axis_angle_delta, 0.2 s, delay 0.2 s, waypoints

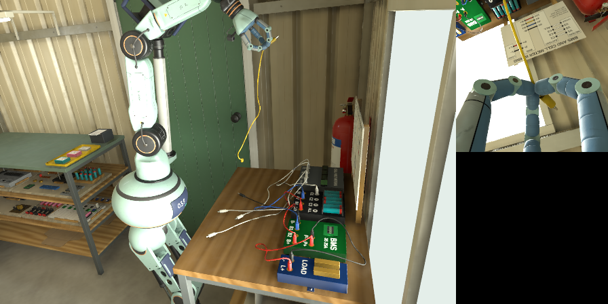R 475 95 622, 62 8 -78, 57 64 51, 0, tips 0 -4 134, 9 7 133, -6 4 135. Base. Camera 714 -1020 711, -33 86 -39, 94 32 -9

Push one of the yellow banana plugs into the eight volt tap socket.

position: 0.2 -0.5 1.6; rotation: -0.65 -0.34 0.68 5.7; thumb: 0.0 0.7 -0.5; index: -0.6 -0.5 -0.5; middle: 0.9 -0.6 -0.7
base: 0.0 0.1 0.0
